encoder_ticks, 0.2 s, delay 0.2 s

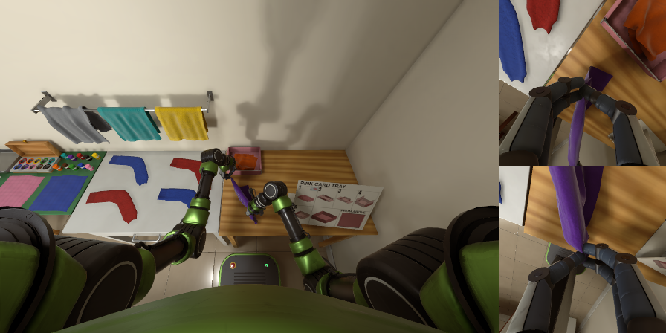R joints -22 -9 108 42 -96 88, 363 -26 188, 8 6 -100, 47 -88 -2, 0, tips 0 -5 141, 12 7 145, -12 6 144. L joints -7 12 85 29 -72 129, 573 119 189, -2 4 -100, 57 -82 -4, 0, tips 0 4 141, 12 -6 144, -12 -6 144. Torso joints 808. Base. Head 0 57. Camera 103 0 1020, 54 0 -84, 0 -100 0
1802,1941,3280,2523,950,3044,0,0,-5,141,12,7,145,-12,6,144,1974,2182,3019,2374,1226,3510,0,0,4,141,12,-6,144,-12,-6,144,808,0,0,2048,2047,2701

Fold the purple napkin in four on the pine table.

1757,1945,3237,2537,982,3047,0,0,6,135,12,-3,140,-12,-4,139,2005,2154,3022,2384,1228,3472,0,0,-7,135,12,4,139,-12,4,139,808,0,0,2048,2048,2701
